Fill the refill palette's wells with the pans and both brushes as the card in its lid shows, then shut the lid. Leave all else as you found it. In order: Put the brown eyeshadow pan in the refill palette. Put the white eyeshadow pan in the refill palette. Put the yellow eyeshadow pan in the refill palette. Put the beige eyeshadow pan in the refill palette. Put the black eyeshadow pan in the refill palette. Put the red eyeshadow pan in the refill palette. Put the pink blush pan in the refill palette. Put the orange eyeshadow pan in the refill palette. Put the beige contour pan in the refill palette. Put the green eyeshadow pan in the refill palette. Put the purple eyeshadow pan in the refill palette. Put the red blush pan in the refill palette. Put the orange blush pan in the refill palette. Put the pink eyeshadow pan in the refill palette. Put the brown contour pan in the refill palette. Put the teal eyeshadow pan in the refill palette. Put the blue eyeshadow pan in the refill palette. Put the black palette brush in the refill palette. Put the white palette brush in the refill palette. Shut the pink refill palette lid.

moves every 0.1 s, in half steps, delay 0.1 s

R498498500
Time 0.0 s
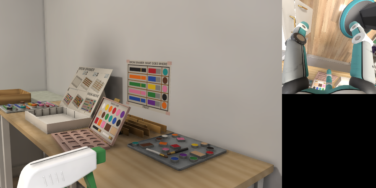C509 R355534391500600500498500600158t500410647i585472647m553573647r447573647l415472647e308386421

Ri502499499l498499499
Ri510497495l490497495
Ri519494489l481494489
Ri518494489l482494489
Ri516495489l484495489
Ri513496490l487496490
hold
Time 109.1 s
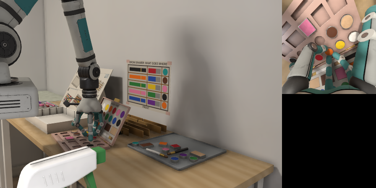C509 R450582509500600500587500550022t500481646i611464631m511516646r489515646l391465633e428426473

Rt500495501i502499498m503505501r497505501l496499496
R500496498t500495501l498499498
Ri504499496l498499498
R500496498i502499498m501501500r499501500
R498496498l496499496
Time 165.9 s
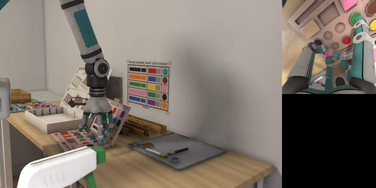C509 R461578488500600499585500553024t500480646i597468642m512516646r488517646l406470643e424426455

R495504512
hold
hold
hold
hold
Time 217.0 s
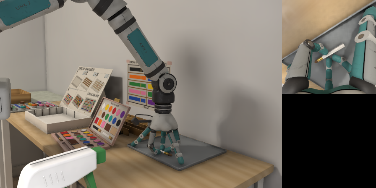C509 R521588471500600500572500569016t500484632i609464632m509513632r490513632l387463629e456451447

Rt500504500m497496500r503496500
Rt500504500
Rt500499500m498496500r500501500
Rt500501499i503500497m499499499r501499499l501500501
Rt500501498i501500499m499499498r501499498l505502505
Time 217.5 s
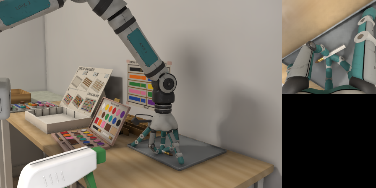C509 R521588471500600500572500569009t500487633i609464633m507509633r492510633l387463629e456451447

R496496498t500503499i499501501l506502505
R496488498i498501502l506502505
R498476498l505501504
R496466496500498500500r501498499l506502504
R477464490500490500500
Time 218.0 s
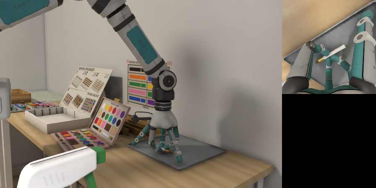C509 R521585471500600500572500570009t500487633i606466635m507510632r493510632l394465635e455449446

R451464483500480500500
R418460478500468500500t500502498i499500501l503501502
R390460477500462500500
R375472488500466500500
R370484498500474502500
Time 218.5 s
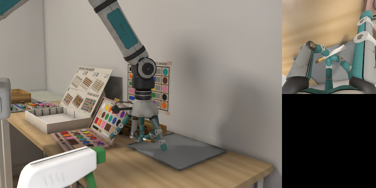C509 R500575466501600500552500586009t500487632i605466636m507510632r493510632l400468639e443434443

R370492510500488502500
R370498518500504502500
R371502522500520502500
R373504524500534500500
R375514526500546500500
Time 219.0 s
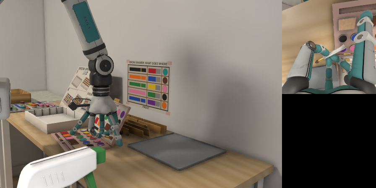C509 R464574471501600500553500585009t500487632i605466636m507510632r493510632l400468639e425422445

R381524525502554502500
R404530519502550502500
R427530511502542502500
R451524505502530502500
R472514503502518502500
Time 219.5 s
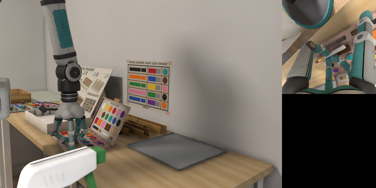C509 R437581476500600500584500554009t500487632i605466636m507510632r493510632l400468639e416421453

R488506501
hold
R500500498500500500500
hold
hold
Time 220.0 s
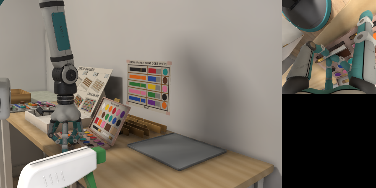C509 R435583477500600500587500550009t500487632i605466636m507510632r493510632l400468639e416422456

hold
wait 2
R500504500
R500510500m499499500r501499499
R500510500t500501500m500499500r501500500
R500506498t500499500m500501500r500501500
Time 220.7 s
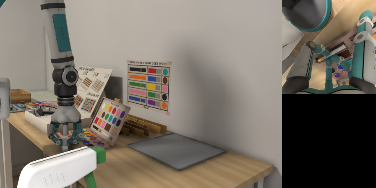C509 R435585477500600500587500550009t500487632i605466636m507510632r493510632l400468639e417423457

R498502498r499501500
R498500498t500499500m501501500
Rt500499500m501501500r499501500
Rt500497500m502503500r498502500
R500496498m502503500r498503500
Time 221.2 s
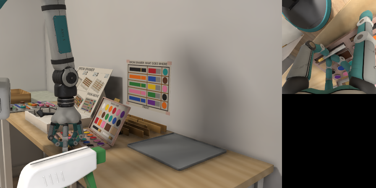C509 R435585477500600500587500550011t500486633i605466636m508510632r492511632l400468639e418424458

R500494498m502503500r498502500
Ri502499499l497499498
Ri504499496l492497494
R498498498i505498495m500500501r500501501l490497493
Ri504499497l491497493
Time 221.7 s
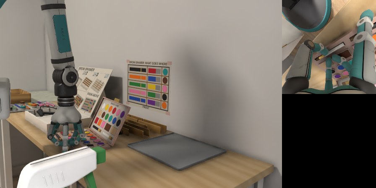C509 R435585477500600500587500550017t500483633i606465635m510513632r490513632l396466636e418424457

R500496498i506498494l494498495
R500484498i507498494l496499497
R500470498t500498500i504499496m501502500r499501500
R500452500t500495500m503504500r497504500
R504436504t500492500m505507500r495507500
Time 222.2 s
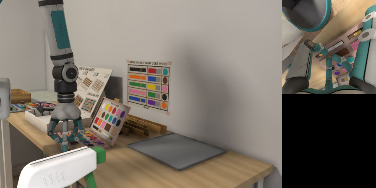C509 R435580477500600500587500550019t500482633i612463630m510514633r490514633l388464630e415421455

R515420515502500498500t500490500m507509500r494509500l499499498
R525410529502500496500t500490500m506509500r494508500l498499498
R536412544503500494500
R545422555503500492500l498499498
R554434563505500490500m501501500
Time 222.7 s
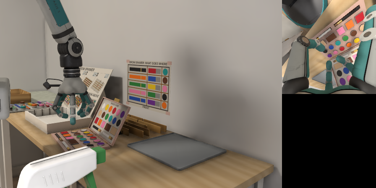C509 R442558486504600502587496550044t500469633i612463629m517525633r483524633l388463630e402412440

R560446570507500491500
R561458574507500489500
R565468576509500485500
R567480579510500483500
R563492576512500483500
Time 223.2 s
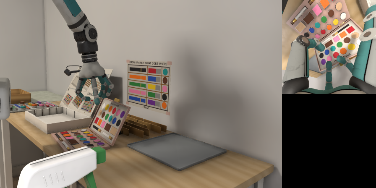C509 R459546506515598509585483549046t500469633i612463629m518525633r482525633l388463629e403413443

R556502570512500483500
R547508555510500483500
R533510537507500487500
R520510524507500491500
hold
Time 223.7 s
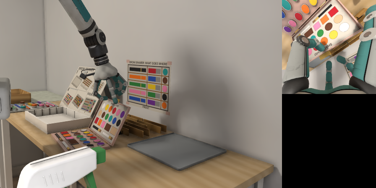C509 R473547523528595516582468547046t500469633i612463629m518525633r482525633l388463629e409418453

R500500500
hold
hold
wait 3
R500518498
R498538496
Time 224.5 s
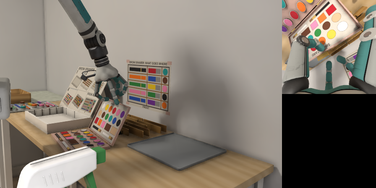C509 R473548524529594517582466547046t500469633i612463629m518525633r482525633l388463629e410419454

R491544491
R481534488
R470510481
R460484474500500502500
R447470467497500506500
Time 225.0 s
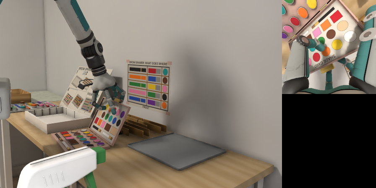C509 R470557521529594517582466547046t500469633i612463629m518525633r482525633l388463629e411421457

R436468460493500511500
R426474455491500515500
R418482450491500515500
R415494448490500517500
R415506448490500517500
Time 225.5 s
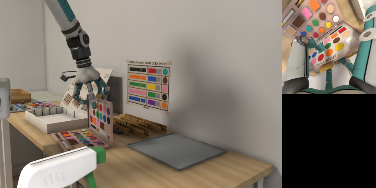C509 R451550511520597511584477549047t500469633i612463629m518526633r482526633l388463629e401414446

R418522450490500517500m500499499
R422534454490500517500m500499500
R430546457490500517500
R437554462493500515500
R449562467495500510500
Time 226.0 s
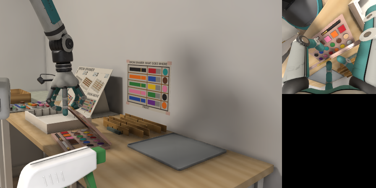C509 R429558498505600502587495550046t500469633i612463629m518525633r482525633l388463629e397412444

R456566472
R466562479500500502500
R477554486
R487542489
R491530493
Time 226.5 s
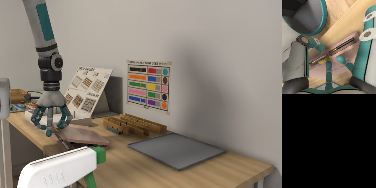C509 R418575491500600500587500550046t500469633i612463629m518525633r482525633l388463629e401418456

R494522495
R496516496
R498510498
R498508498
R498506498
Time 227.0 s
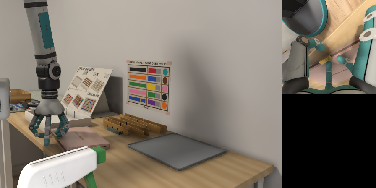C509 R416581490500600500587500550046t500469633i612463629m518525633r482525633l388463629e404421462

R498506498
R498506498
R500504498
R500504496
hold
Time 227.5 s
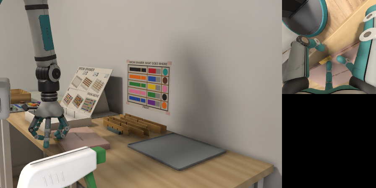C509 R416583490500600500587500550046t500469633i612463629m518525633r482525633l388463629e404423464

R498500498
Rm500501500
R500500498
R500500498
R500498498
R500486498
R500472498t500498502m502502502r498503502
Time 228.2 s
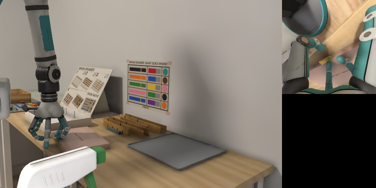C509 R416584490500600500587500550046t500469633i612463629m518525632r482525632l388463629e404423465

R500458498t500494506m504505506r496505506
R502448500t500491510m505506509r495506509
R502434500t500489512m504506510r496506510
R502422498t500489508m506508508r495508508
R502426498m505508506r495508506
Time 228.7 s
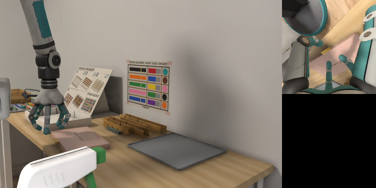C509 R416569491500600500587500550065t500458644i612463629m523532642r477532642l388463629e399416452

R502438500r496506503
R502458502m502503501
R502474500t500499500
R502488498
hold
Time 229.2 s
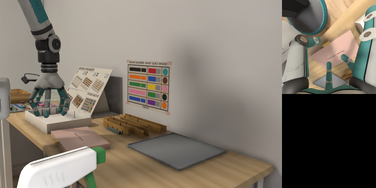C509 R417556491500600500587500550079t500452646i612463629m528539646r472539647l388463629e392410438

hold
hold
R500498498
hold
hold
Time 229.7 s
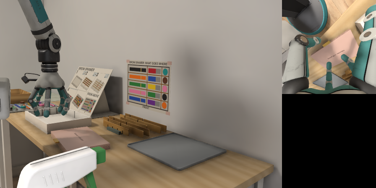C509 R417556491500600500587500550080t500452647i612463629m528539646r472539647l388463629e392410437

hold
hold
hold
hold
hold
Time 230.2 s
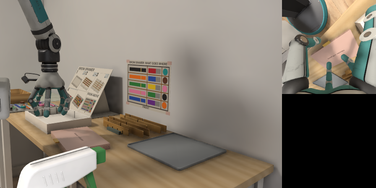C509 R417556491500600500587500550080t500452647i612463629m528539646r472539647l388463629e392410437

done
